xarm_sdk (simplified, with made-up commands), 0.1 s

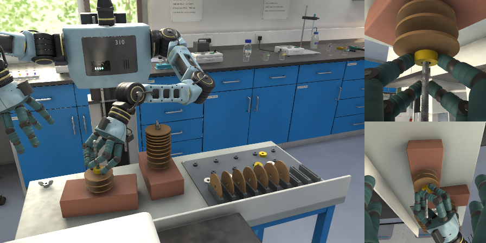R 522 -232 224, 7 37 -93, -99 17 0, 112, tips 19 -66 131, 19 66 131, -19 66 131, -19 -66 131. L 549 -104 122, 42 -55 -72, 79 61 -1, 22, tips 18 20 131, 19 -18 131, -19 -6 128, -19 7 128. Base. Camera 1255 -88 534, -87 28 -39, 31 95 0
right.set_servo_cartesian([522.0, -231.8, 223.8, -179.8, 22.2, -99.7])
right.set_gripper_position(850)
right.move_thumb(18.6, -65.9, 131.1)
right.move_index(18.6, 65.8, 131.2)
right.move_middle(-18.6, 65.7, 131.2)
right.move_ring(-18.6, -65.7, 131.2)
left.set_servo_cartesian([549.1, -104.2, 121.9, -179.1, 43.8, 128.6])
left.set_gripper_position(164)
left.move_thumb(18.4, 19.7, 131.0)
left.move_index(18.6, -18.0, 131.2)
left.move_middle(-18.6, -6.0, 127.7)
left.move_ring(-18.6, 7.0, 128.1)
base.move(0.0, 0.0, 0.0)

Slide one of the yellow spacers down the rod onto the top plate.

right.set_servo_cartesian([522.3, -231.7, 223.7, -179.8, 22.1, -99.7])
right.move_thumb(18.6, -65.8, 131.2)
right.move_index(18.6, 65.7, 131.2)
left.set_servo_cartesian([549.3, -104.2, 121.6, -179.0, 43.8, 128.6])
left.set_gripper_position(150)
left.move_thumb(18.4, 20.3, 131.1)
left.move_index(18.6, -18.5, 131.2)
left.move_middle(-18.6, -6.6, 127.7)
left.move_ring(-18.6, 7.5, 128.1)
base.move(0.1, 0.0, 0.0)
